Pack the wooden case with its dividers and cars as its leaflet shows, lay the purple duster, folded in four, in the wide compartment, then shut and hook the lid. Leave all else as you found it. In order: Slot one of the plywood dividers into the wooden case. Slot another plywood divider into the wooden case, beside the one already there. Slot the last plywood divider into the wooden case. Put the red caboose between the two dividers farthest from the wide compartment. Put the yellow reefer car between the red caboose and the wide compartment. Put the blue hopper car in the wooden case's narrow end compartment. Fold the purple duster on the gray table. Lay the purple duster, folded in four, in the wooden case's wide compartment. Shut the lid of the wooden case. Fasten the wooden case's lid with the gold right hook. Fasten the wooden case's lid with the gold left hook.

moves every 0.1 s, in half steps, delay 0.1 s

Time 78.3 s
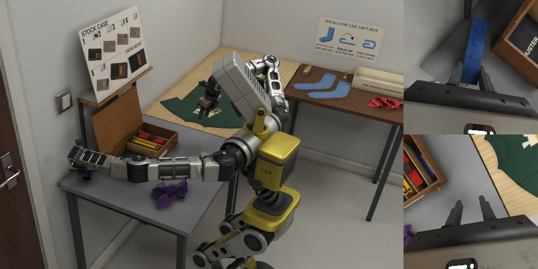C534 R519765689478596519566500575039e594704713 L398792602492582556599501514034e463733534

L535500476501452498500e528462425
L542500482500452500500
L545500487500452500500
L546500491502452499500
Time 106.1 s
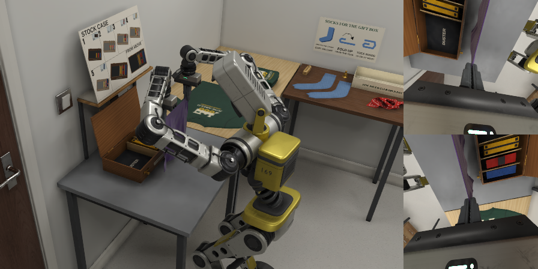C534 R499732671500600500409500541002e562698699 L475732618500600501591500459002e471696548

hold
hold
L498500493498500499509
L495500488
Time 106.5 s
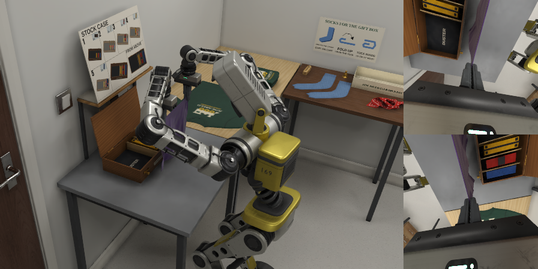C534 R499732671500600500409500541002e562698699 L475732618500600501591500459002e471696547

R499500502 L495500488
L494500490
L496500493
hold
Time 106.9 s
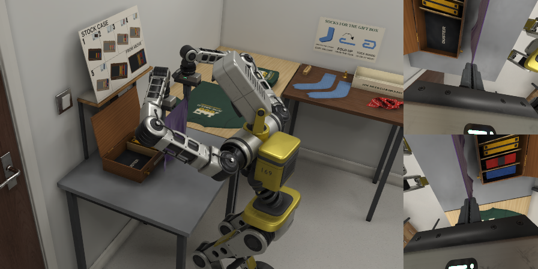C534 R499732671500600500409500541002e562698699 L474732616501600501591500459002e471696546

hold
hold
hold
hold
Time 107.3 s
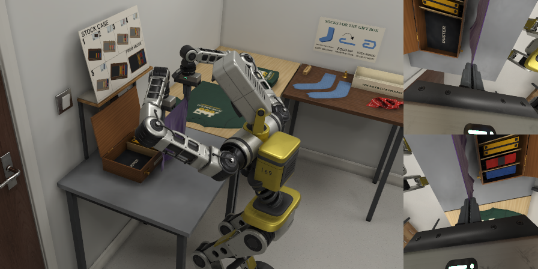C534 R499732671500600500409500541002e562698699 L474732616501600500591500459002e471696546

hold
hold
hold
hold
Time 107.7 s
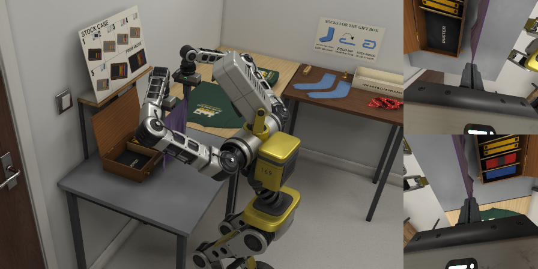C534 R499732671500600500409500541002e562698699 L474732616501600500591500459002e471696546

hold
R511508499 L510508494500500500490
R521516491 L521516491
R535524484 L537526487
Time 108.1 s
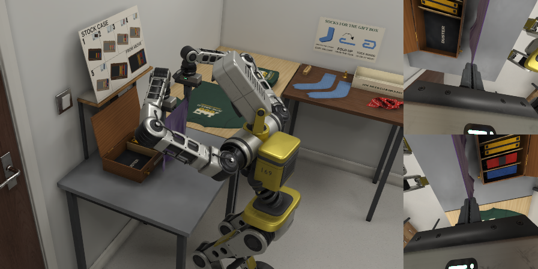C534 R502735670500600500409500541002e563699700 L477735614500600501591500459002e471697545

R545532479 L548534482
R552538476 L553538479498500499500e501502482
R552540474499500498500 L553540479499500498500e502502484
R550540476497500495500 L551540480499500496500e499506487
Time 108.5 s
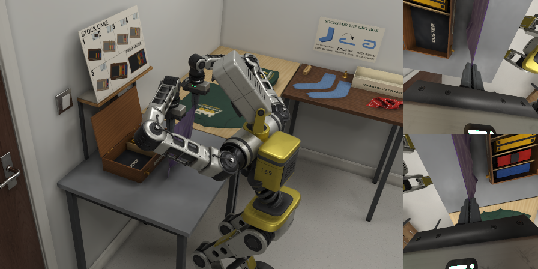C534 R511742665500600500409500541002e569701705 L487742611500600500591500459002e471698541

R547540479497500495500 L547540479498500493500
R549546478496500493500e519514515 L549546478496500491500
R551554478495500488500e517516515 L551554478496500491500
R549558478495500488500 L549560478495500488500
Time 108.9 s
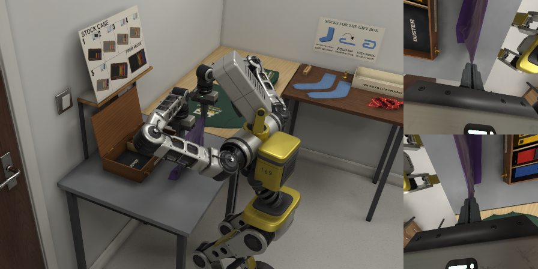C534 R522752660506600498409507541002e573705709 L498752606506600498591494459002e470700539

R547560479495500488500 L547560477493500486500
R547562479493500486500 L547560479493500486500
R546560481493500486500 L546560481493500486500e488520507
R544556481493500486500 L544558481493500486500e489520510
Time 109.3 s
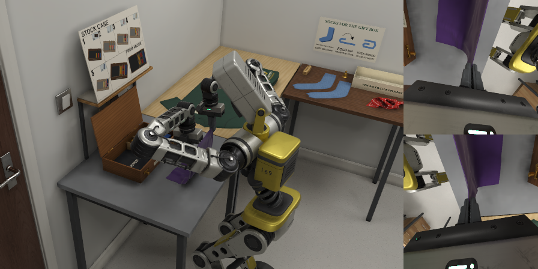C534 R534767655517598493410519540002e574711712 L510767601517598492590481460002e467705541

R544554481494500484500 L544554481494500484500e489524511
R542554482494500484500 L542552480494500484500
R540550484492500483500 L540550482494500484500
R533538486493500488500 L531540485495500488500
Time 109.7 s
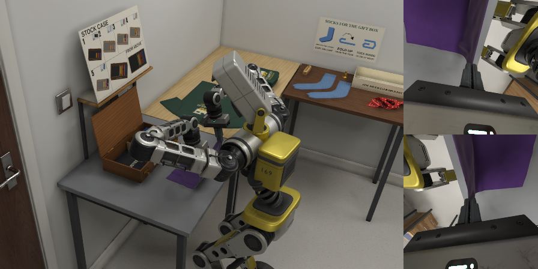C534 R542778651528595488413530539002e573718713 L518778597528595488587470461002e465711544

R521524491496500493500 L521526491496500493500
R509512496499500496500e498498499 L511512497497500495500
R502506499e495496497 L502504499
hold
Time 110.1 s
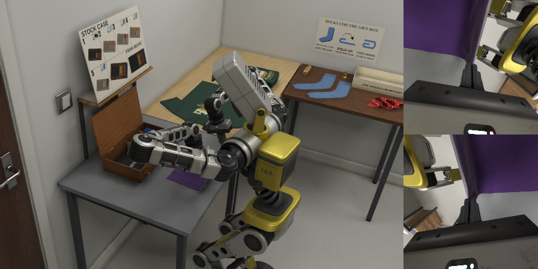C534 R545781650531594486414534538002e572719713 L521781596531594486586466461002e464714545

hold
hold
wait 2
R494498509504500509500 L490500508504500507500
R483498516508500519500 L477498517507500514500
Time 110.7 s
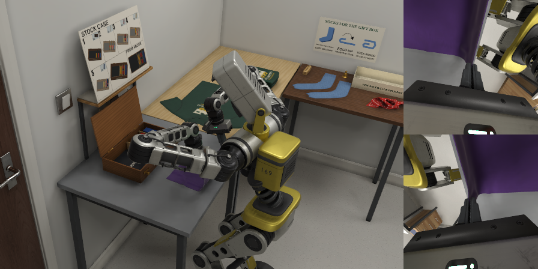C534 R544781651529595488413531539002e573719714 L520781596529595487586468461002e464713545

R476500521510500525500 L467498524510500523500
R469500525513500528500 L456498532513500530500
R466502526515500531500 L450500534515500531500e509474513
R462506527513500528500 L446506533513500528500e509478513
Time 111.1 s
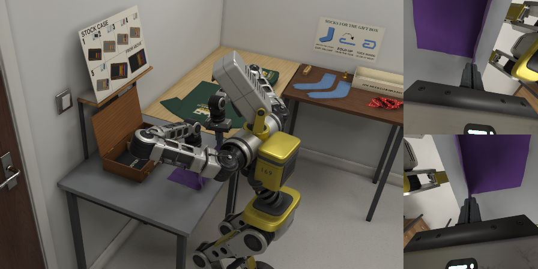C534 R538781656508600497409509541002e577717714 L511781603510599496591489459002e465709548

R456514528508500519500 L446514531509500521500
R451520528 L444520531
R450526526 L445526529501500502500
R451530522e475510493 L446528525
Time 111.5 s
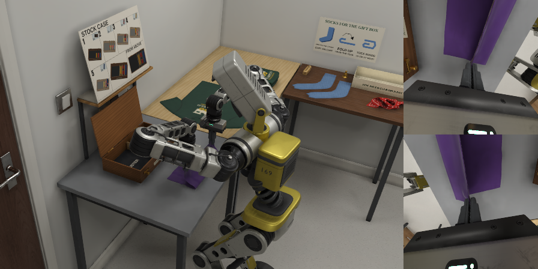C534 R527785662501600500409501541002e575720715 L499785610501600500591499459002e464710549

R451532522 L449530522
R453532521 L451532520
R465530516 L462532517
R479530509 L476532512
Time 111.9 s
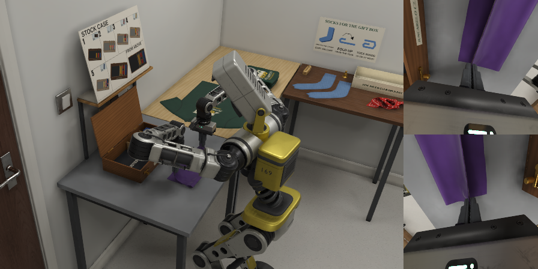C534 R518792666501600500409501541002e570723713 L488792614501600500591499459002e463715550

R486532507 L485534509
R491534504 L491534504e497510510
R495530503 L495530503
R498522501 L495522503
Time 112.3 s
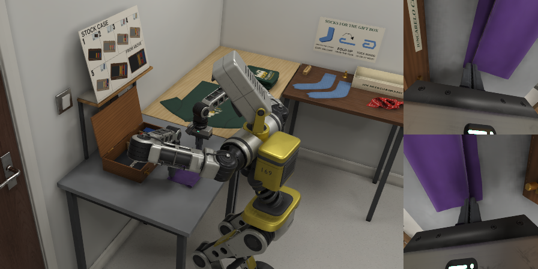C534 R515800667501600500409501541002e568727713 L486800615501600500591500459002e462718552

R498512501 L498514501
hold
hold
hold
R500500500502500501530 L500500500500500500530
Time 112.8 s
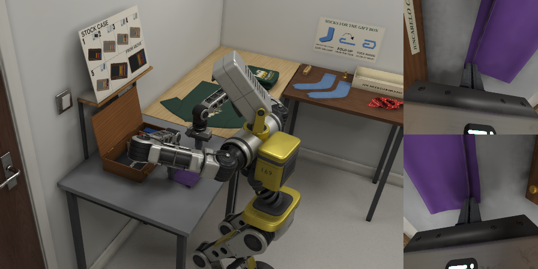C534 R515801667500600500409500541002e568728713 L486801616500600500591500459002e462719553

hold
hold
hold
R502498501 L499500498
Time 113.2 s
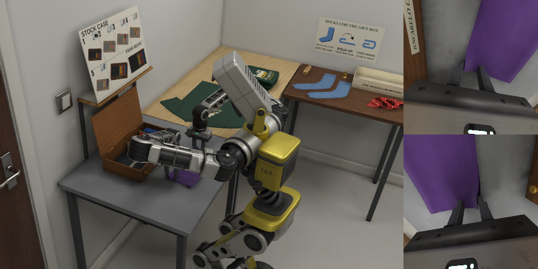C534 R515801667500600501409500541032e568727713 L486801616500600500591500459032e462719553

R506498510 L497498489
R508494519 L493494480
R510482525498502499503 L495486472500498500503
R508468523498506499500 L502478468502496501500
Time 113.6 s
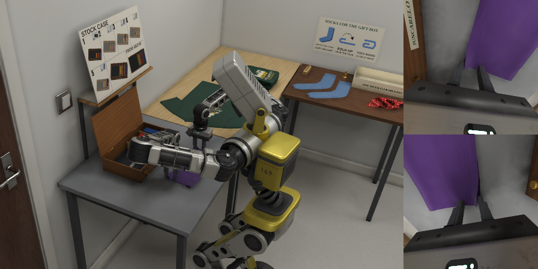C534 R517799671500600500409500541035e572727714 L485800611501600500591500459035e462719548

R500446506499514498500e512470501 L525460469504492499500
R490432491499520496500e494458492 L546444475505486497500
R476440481500530494500e473468485 L553444487505482497500
R461460475500540492500e454480478 L553450502507476498500
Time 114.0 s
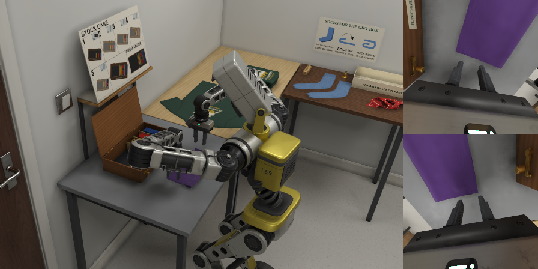C534 R515786670503600499417503555035e571720713 L493789606501600505595500468035e464714540

R446478469498550491500e438486467 L548464521509464498500
R439486463499554489500 L544478538513452497500
R442494462499556489500 L541488550515446498500
R450498462501556490500 L536492551515444500500e506472564
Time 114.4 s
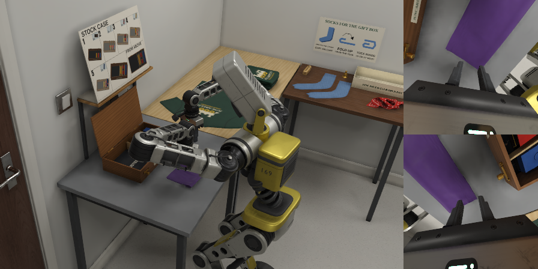C534 R504783664509600496441508580035e556718705 L502783612500599512600501496035e465709548

R464500466503554488500 L533496546516446502500
R476502467503554488500 L531500539517446505500
R484506467503556488500 L529504532517446507500
R488508468504556486500e472496472 L528506528517446507500
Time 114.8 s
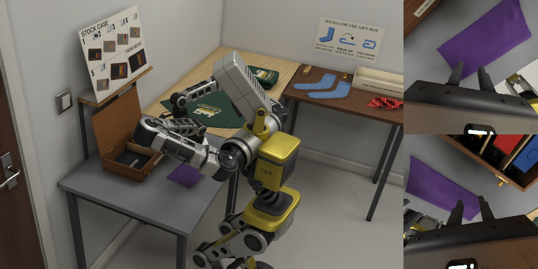C534 R496783656516599493480510597035e547718697 L509783622490597522593502537035e468704564

R494508467506556487500 L526506526517446507500
R502508468506554487500 L527508522516446508500
R515514460506554487500 L534512519515446512500
R524518457507552487500 L539516518515450514500e562496611
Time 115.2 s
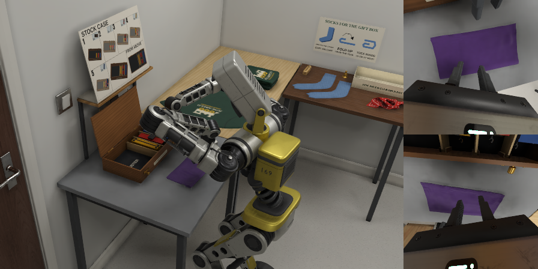C534 R496785648522597489523506597035e543718693 L515785627473593526571501571035e475702584

R524514465507540489500 L531514514511460511500e558500588
R519508476504528493500 L521510508508472508500
R509504488501514496500 L510506503505484503500
R503502497 L504502501
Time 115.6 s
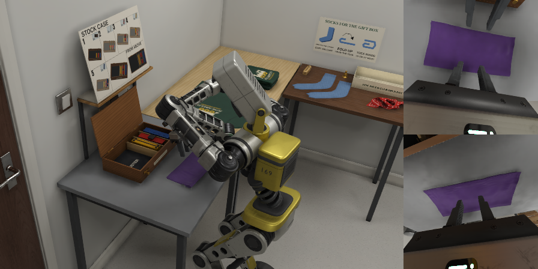C534 R501788641525596486548500587035e542718692 L521787630458588524549499587035e485702598

L500500500500500500500
hold
R500500500
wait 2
R500510500 L500510500
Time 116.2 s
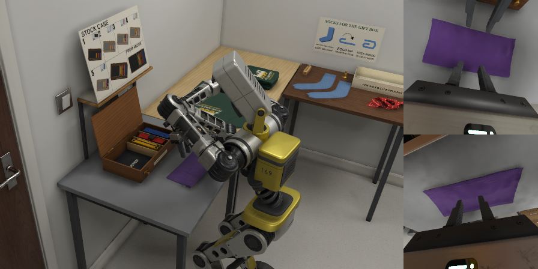C534 R501788641526596486548500587035e542718692 L521787630458588524549499587035e485702598

R498522499 L498522499
R498538499501500498500e493516496 L496538501498500499500
R498548499e489520493 L496548501
R498544499 L496544501
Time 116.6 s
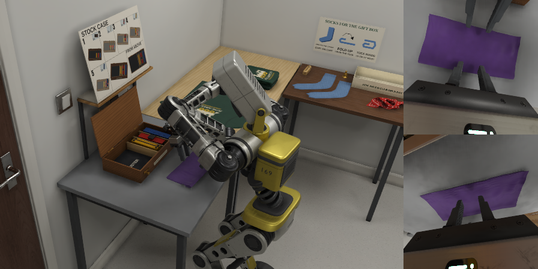C534 R500795641526595486548499587035e540722691 L521795630458588523549500587035e485707602

R500534500 L498534501
R498524499 L499524502
R500518500 L500518500
R500510500 L501510498500500500497
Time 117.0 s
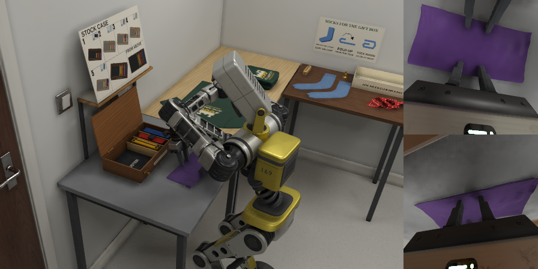C534 R500801641526595486548499587035e539725691 L520801630458588523549500587035e486711604

R500504500498500499497 L500504500
R500504500498500499496
R502504501500500500509
hold
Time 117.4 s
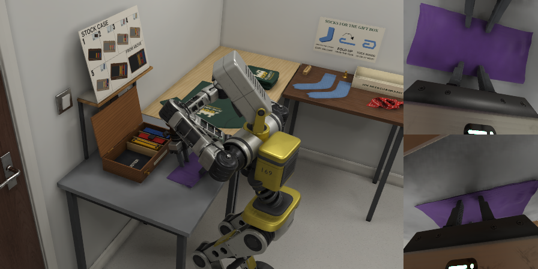C534 R500801641526595486548500588035e540725691 L520801630458588523549500587032e486711604

hold
L500504500498500499503
hold
hold
